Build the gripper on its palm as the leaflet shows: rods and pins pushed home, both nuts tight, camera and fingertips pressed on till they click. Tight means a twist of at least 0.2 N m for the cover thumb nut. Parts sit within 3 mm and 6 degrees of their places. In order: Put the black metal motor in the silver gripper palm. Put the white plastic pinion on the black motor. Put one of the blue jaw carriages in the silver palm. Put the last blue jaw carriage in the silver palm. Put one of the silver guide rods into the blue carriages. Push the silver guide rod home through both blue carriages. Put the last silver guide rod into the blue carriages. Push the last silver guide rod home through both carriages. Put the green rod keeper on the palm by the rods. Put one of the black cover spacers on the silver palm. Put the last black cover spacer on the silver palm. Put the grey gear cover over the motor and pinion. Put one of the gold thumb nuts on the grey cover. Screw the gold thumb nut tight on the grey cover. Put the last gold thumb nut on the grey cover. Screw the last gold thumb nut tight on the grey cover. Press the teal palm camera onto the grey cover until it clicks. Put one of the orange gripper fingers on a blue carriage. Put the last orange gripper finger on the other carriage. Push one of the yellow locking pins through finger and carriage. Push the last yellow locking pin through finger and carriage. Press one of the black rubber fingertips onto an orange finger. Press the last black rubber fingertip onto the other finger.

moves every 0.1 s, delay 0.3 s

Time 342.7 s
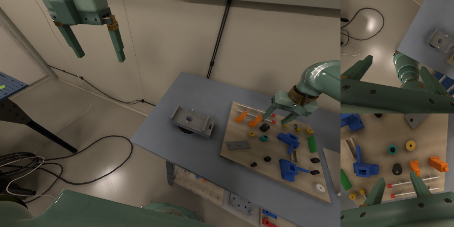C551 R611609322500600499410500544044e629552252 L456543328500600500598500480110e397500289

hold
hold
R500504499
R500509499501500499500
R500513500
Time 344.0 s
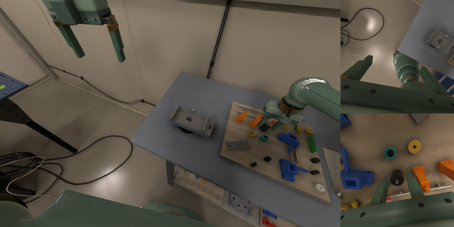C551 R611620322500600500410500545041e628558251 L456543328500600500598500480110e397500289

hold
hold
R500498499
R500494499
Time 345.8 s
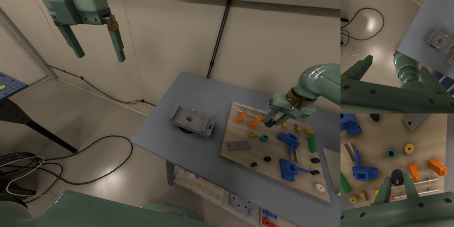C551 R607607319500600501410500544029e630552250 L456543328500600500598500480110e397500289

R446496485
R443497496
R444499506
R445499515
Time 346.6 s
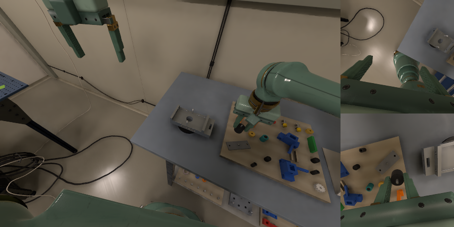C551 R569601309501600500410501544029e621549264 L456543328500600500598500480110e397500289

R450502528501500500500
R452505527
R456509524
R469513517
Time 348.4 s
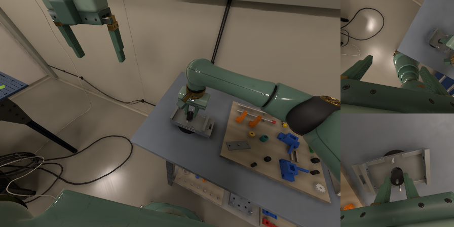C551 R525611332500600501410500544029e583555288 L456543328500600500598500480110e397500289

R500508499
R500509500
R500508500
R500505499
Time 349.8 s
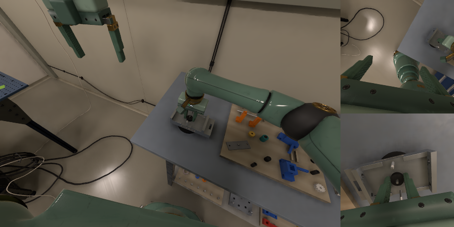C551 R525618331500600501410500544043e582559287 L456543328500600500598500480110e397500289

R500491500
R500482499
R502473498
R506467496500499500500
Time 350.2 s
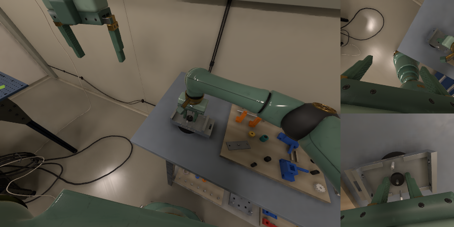C551 R525618331500600501410500544037e583559287 L456543328500600500598500480110e397500289

R517465488500497500500
R529467480499496500500
R540476474499496500500
R546488470499497500507
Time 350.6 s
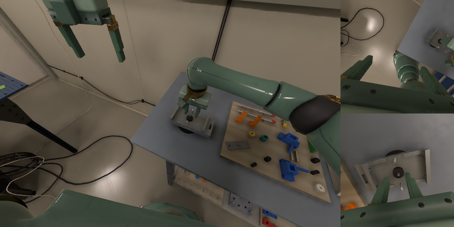C551 R526607331500600501410500543037e585553288 L456543328500600500598500480110e397500289

R547497468499497500500
R548501468499496499500
R548503468499496499500
R548503468499497500500
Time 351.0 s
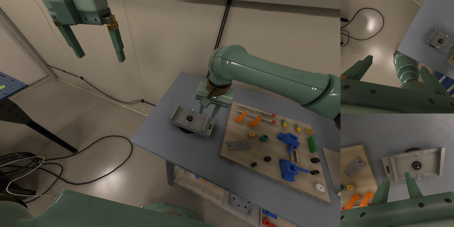C551 R539597323500600501408499539037e603547281 L456543328500600500598500480110e397500289

R548504468499497500500
R549504468499497500500
R548504468499497500500
R548504468499497499500
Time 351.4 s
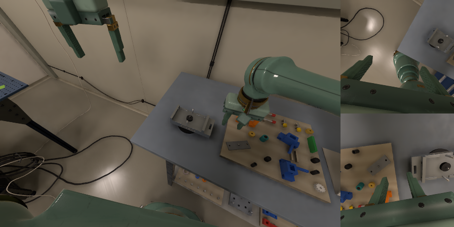C551 R559598309500600501406500534044e621547265 L456543328500600500598500480110e397500289

R548504468499496499500
R549504468499496500500
R548504468499497500500
R548504468499497500500
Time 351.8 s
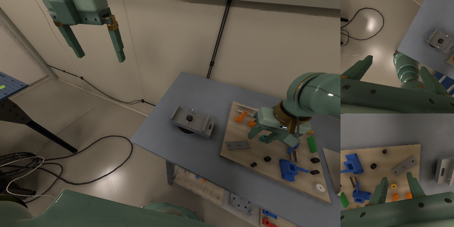C551 R579599296499600501405499530044e634547244 L456543328500600500598500480110e397500289

R547503469499497499500
R548503469499497499500
R548505469500497500500
R546508469500497500500
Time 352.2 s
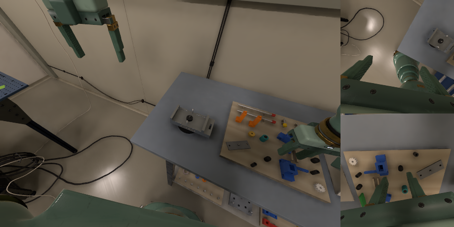C551 R602601281499600501403499524044e640543219 L456543328500600500598500480110e397500289

R541513473500497500500
R534518478499497500500
R520520487500498499500
R507518495500499499500
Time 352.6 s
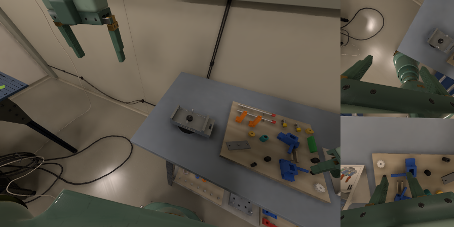C551 R622604269499600500402499520044e638535199 L456543328500600500598500480110e397500289

R500510499
hold
R499500500
hold
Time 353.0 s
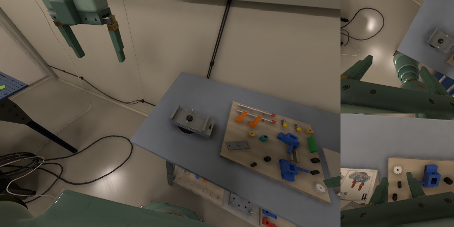C551 R631612262499600500401500517044e637533194 L456543328500600500598500480110e397500289

hold
R499507500
R499516500
R499521500
R500522499
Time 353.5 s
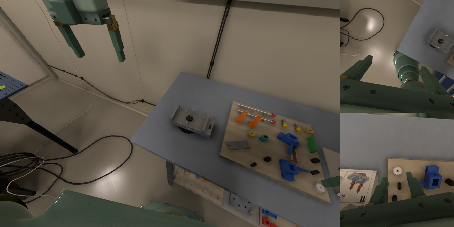C551 R631613262500600500401500517044e637533194 L456543328500600500598500480110e397500289

R500519499
R500514499
R500507500
R499502500
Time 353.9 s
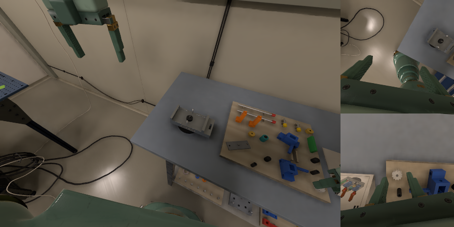C551 R631621262499600500401500517044e638535197 L456543328500600500598500480110e397500289

hold
R500499499500500500460
R500499500500500500460
R500500500500500500468
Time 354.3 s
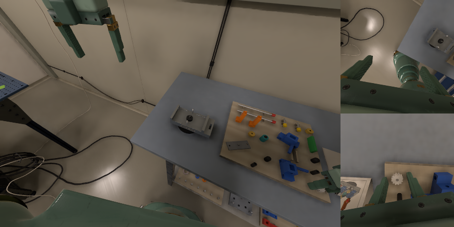C551 R631625262500600500401500517044e638536198 L456543328500600500598500480110e397500289

R500500500
R500499499
R500494500
R500488500
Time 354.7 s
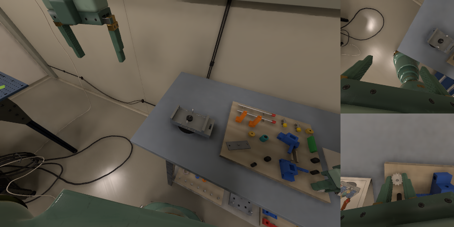C551 R631625262500600500401500517023e638536198 L456543328500600500598500480110e397500289

R500484500
R500485499
R499490499
hold
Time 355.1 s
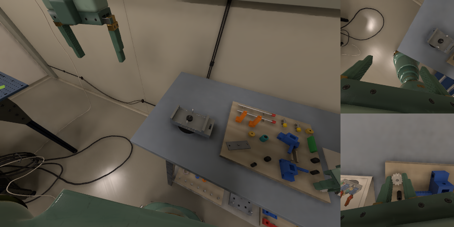C551 R631622262500600500401500517023e638535197 L456543328500600500598500480110e397500289

hold
hold
R497493502
R491486506
R479484513
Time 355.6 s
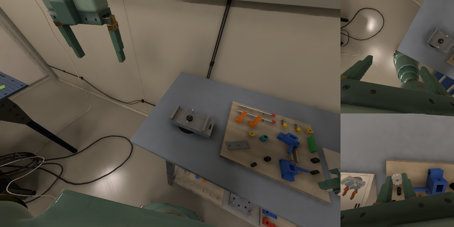C551 R631618262500600500401500517023e637534196 L456543328500600500598500480110e397500289

R467485521
R460488526
R456490529
R456493529
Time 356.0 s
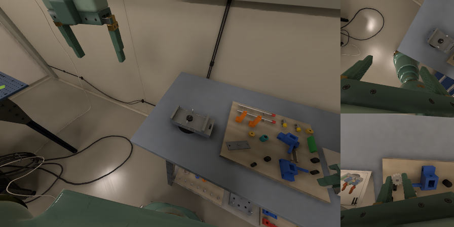C551 R626614265500600500401500517023e638535198 L456543328500600500598500480110e397500290

R455494529e500516546
R455495529
R455494529
R455495528500501501500
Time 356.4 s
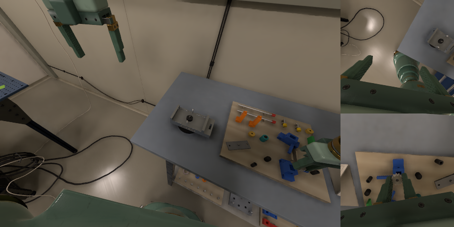C551 R609609277500600499401500517023e640543212 L456543328500600500598500480110e397500289

R455495529
R455495529
R455495529
R455495529
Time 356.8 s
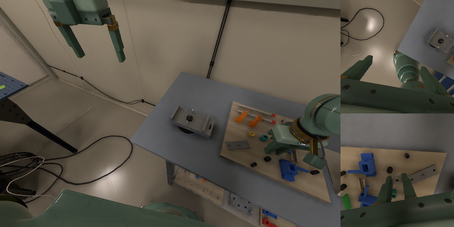C551 R590607289500600499402500517023e637548234 L456543328500600500598500480110e397500289

R455495529
R455494528
R455494529501501500500
R456495529
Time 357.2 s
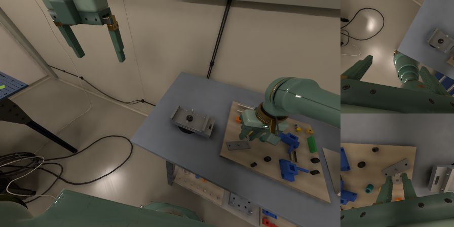C551 R570605302500600499402500518023e627551256 L456543328500600500598500480110e397500289

R456495529
R455496529
R455497529
R457501528
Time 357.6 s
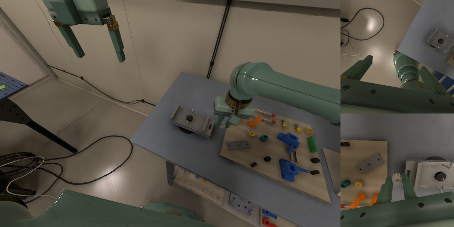C551 R551603314500600499402500519023e611550274 L456543328500600500598500480110e397500289

R463506524
R474511517
R487514509
R496514503
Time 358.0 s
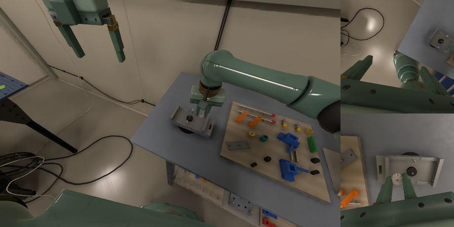C551 R533603327500600499402501519023e592549286 L456543328500600500598500480110e397500289

R500512500
R501507500
R501502500
hold
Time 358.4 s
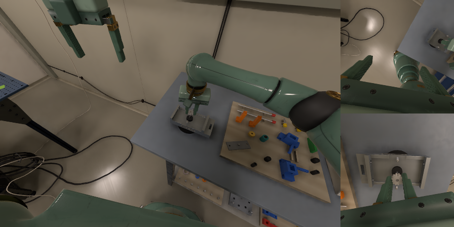C551 R525608332500600499402500519023e583553289 L456543328500600500598500480110e397500289

hold
R501504499
R501508500500501500500
R501509500
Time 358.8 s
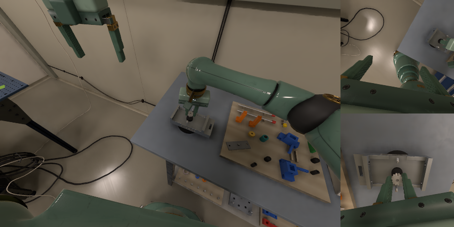C551 R525610332500600500402500519023e583554288 L456543328500600500598500480110e397500289

R500508500
R500508499
R500508499
R500506500
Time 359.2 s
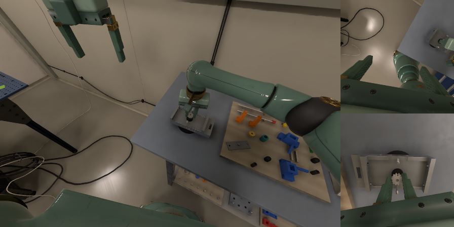C551 R525613332500600499402500520023e583556288 L456543328500600500598500480110e397500289

R500503500
hold
hold
R500501500
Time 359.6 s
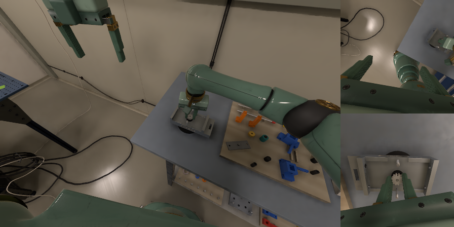C551 R525615332500600499402500520023e583558288 L456543328500600500598500480110e397500290

R500501500500500500514
R500500500500500500506
hold
R500499499 L500499499
R500498499
R501492499
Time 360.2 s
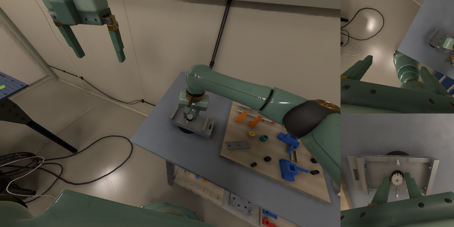C551 R525616332500600499402500519029e583558288 L456543328500600500598500480110e397500289

R502484499
R508478498500502500500
R516476496500504500500
R532480492500506500500
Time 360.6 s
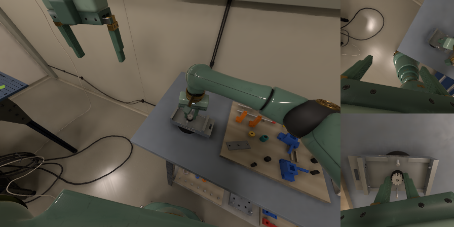C551 R525614332500600499402500520029e583557288 L456543328500600500598500480110e397500289

R546487488500508500525
R554494486500509500500
R555497486499509500500
R554498486499508500500
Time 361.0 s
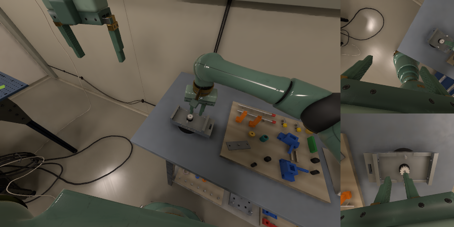C551 R533605330500600500403500525029e591551286 L456543328500600500598500480110e397500289

R554499487499508500500
R555500486500509500500
R556500486500509500500
R555500486499508500500
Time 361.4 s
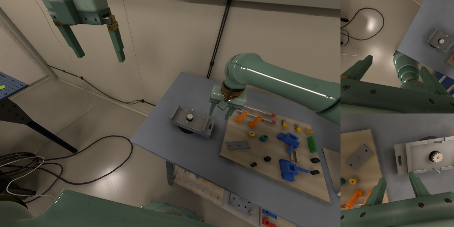C551 R555604324499600500407499537054e610549275 L456543328500600500598500480110e397500289

R554499486499508500500
R555499487500508499500
R555500487500508499500
R555500486499509500500
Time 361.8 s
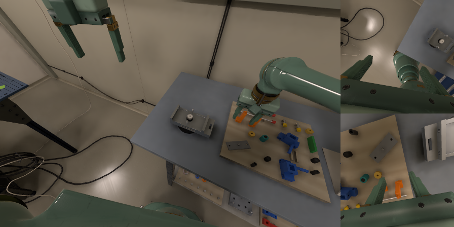C551 R579604319499600500412499548054e624549261 L456543328500600500598500480110e397500289

R554500486499509500500
R554501487500508499500
R553504487500508499500
R547510488500508500500
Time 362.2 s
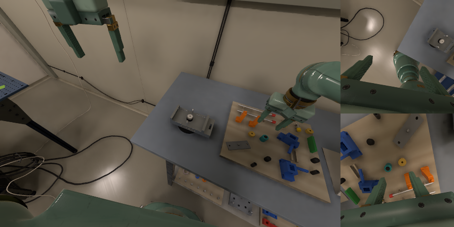C551 R602604313499600500419499559054e632548247 L456543328500600500598500480110e397500289

R538516490500508500500
R522518494
R508517498
R500510500
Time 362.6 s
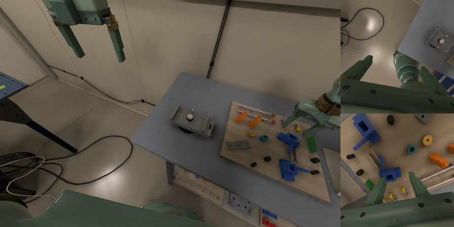C551 R622605309499600500426499567054e636547236 L456543328500600500598500480110e397500289

hold
hold
hold
R500504500500501499500
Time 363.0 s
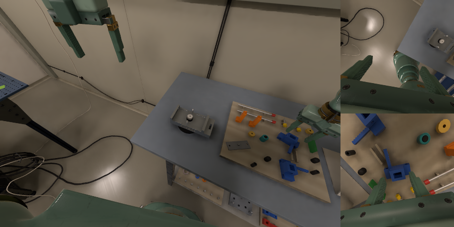C551 R630613307499600499429500571054e636549235 L456543328500600500598500480110e397500289

R499510500
R499513500
R500514500501500500500
R500512500
